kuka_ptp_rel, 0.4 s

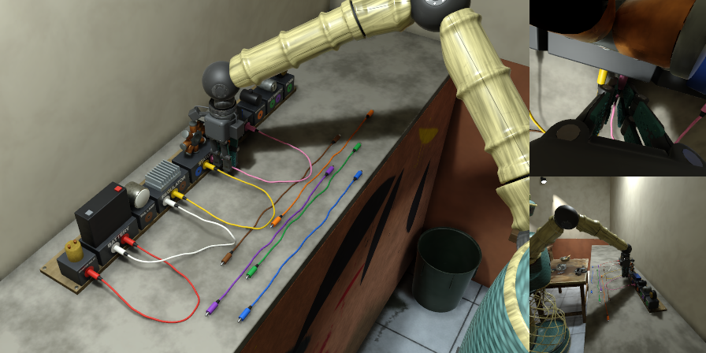R joints 136 35 23 89 -48 -61 32, 814 -376 1065, 1 0 -100, -19 -98 0, 12. Torso joints 669. Base. Camera 290 647 2053, 28 -68 -67, -92 -38 0

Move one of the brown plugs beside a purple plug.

PTP_REL {A1 0.62, A2 -0.07, A3 -0.10, A4 0.29, A5 0.11, A6 -0.33, A7 0.13}
GRIP(20.2)
SET_base({forward -0.3, left 0.0, turn_left -0.04})
